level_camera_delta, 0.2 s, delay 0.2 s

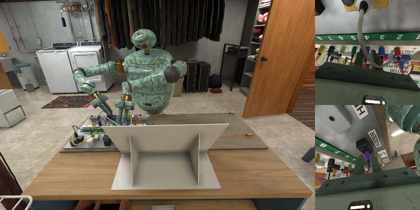R -336 463 870, 55 82 -15, 27 0 96, 21. L -230 465 762, -20 82 -53, 94 0 -35, 21. Base. Camera 537, -1 43 90, 100 3 0

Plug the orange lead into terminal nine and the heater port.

R470440509500500500500 L510439529500500500500 B500500500
